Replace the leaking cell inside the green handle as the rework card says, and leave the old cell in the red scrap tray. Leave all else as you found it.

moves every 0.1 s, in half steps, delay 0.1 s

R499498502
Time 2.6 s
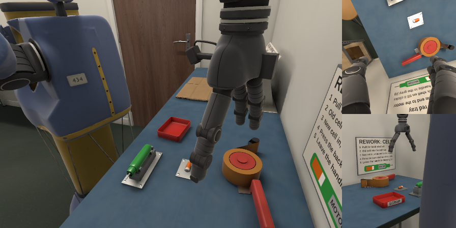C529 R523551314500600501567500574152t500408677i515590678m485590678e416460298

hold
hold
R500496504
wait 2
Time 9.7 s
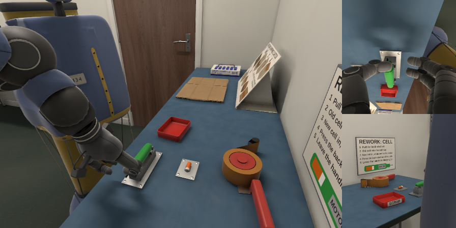C529 R459597342514593535407500536033t500472656i515528660m485528660e354479274

R504500515529494490500t500496505
hold
Rt500495506
hold
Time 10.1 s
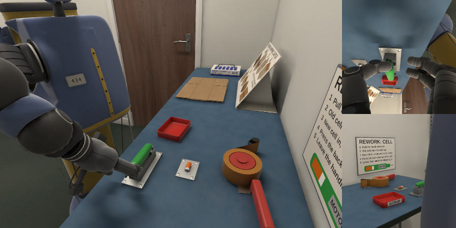C529 R460597342519585549407500536033t500473656i515528660m485528660e342493269

Rt500494506
R500500513495494502500
R498496504484494506500t500493506
R497492496476496509500
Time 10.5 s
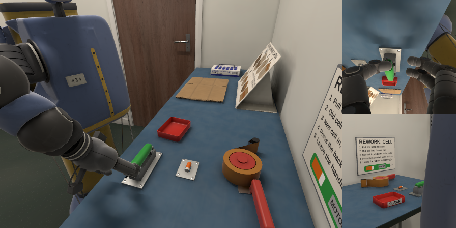C529 R459597342518586547406500535034t500471659i515528660m485528660e342493270

R498490495473496511500
R505490489471496510500e562438518
R518492486468498511500t500503497e580434522
R529494496468500511500t500504496e601434530
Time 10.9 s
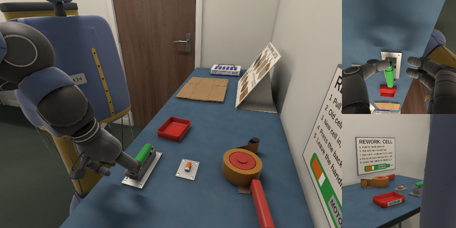C529 R460595339511595529406500534040t500466663i515528660m485528660e353481273

R537498515468500511500e623434539
R539498543471500510500e636458536
R537500575473500510500e646502523
R530506581481500507500e633524519
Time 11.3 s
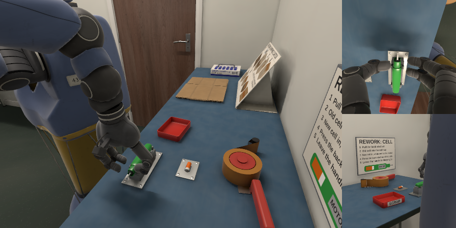C529 R467595344503600507406500534036t500470659i515528660m485528660e378469280

R522512566489500504500e594516516
R511510543
hold
R500498504
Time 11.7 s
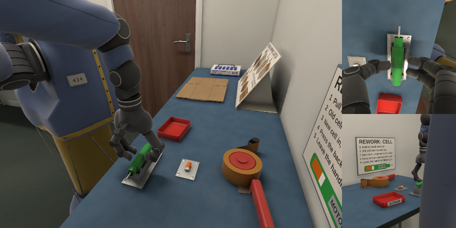C529 R471598356500600500406500534036t500470659i515528660m485528660e401471284

hold
hold
R504498502
R505498503
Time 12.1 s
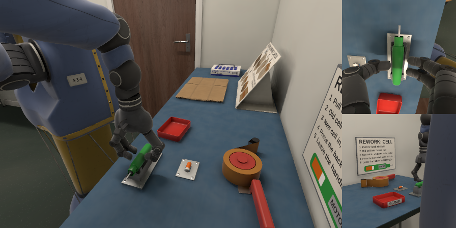C529 R471598356500600500406500534036t500470659i515528660m485528660e401471284

R504498502
hold
hold
hold
Rt500505500i500495500m500495500
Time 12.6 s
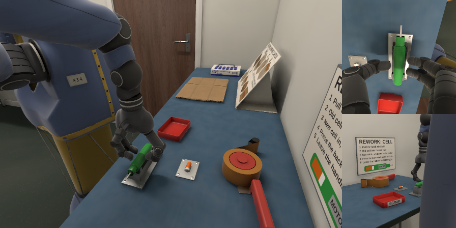C529 R472598356500600500406500534036t500470659i515528660m485528660e402471284

hold
Ri500495500m500495500
Rt500503500i500495500m500495500
Ri500495500m500495500
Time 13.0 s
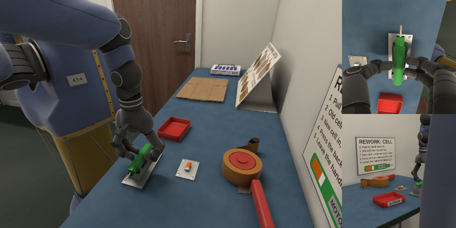C529 R472598356500600500406500534026t500474659i515523660m485523660e402471284

Rt500503499i500495500m500495500
Rt500504499i500495500m500495500
Rt500500499i500499500m500499500
Rt500501499i500499499m500499499
Rt500503498i500497498m500498498
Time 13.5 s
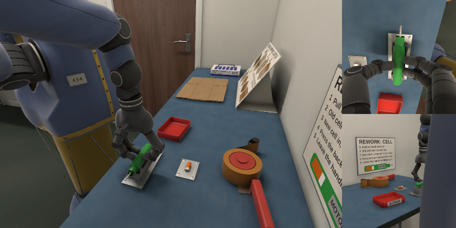C529 R472598356500600500406500534020t500476659i515519661m485519661e402471284

Rt500504498i500496498m500496498
hold
R499496502t500505498i500495498m500496498
R499492502
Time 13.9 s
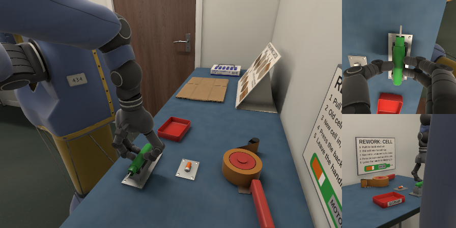C529 R472598356500600500406500534019t500477658i515519660m485518660e402471284

R501486503
R501482503m500496499
R498478504
R498476504
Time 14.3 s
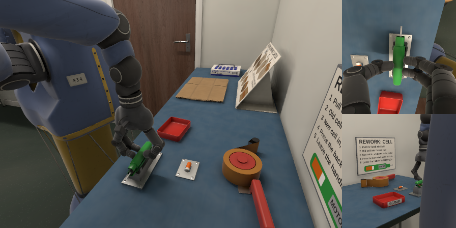C529 R472595356500600500406500534019t500477659i515519660m485518660e401470285

R501478503
R501478503
R499484502
hold
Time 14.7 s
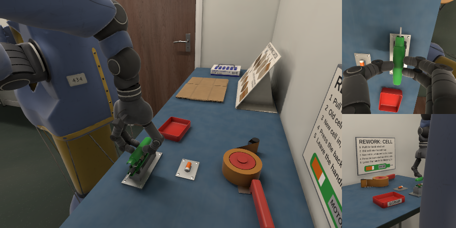C529 R472591356500600500406500534019t500477659i515518660m485518660e399468285

hold
R501498503
hold
R505498494
R516498476e491502496
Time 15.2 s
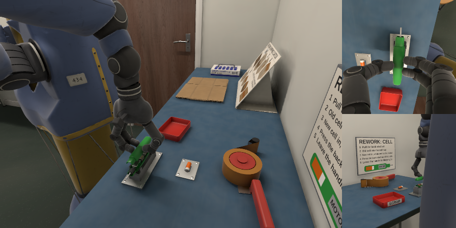C529 R472590355500600500406500534019t500477659i515518660m485518660e398467286

R532498455
R545496437498498499500
R551502425
R553508421e498518490
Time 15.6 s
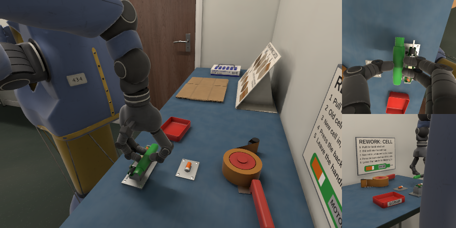C529 R480590344500600500406500533019t500477659i515518660m485518660e397468284

R545528433e509524491
R531556457e519538487
R517570477e523546484
R505564494e518540486
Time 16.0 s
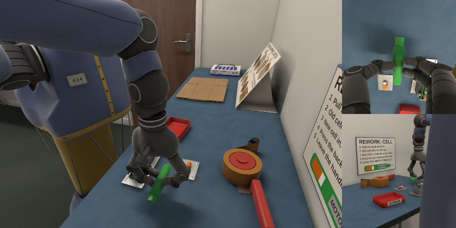C529 R488600331499600501406499533019t500477659i515518660m485518660e399474282

R499550502
R497534505
R500518504
R501506503
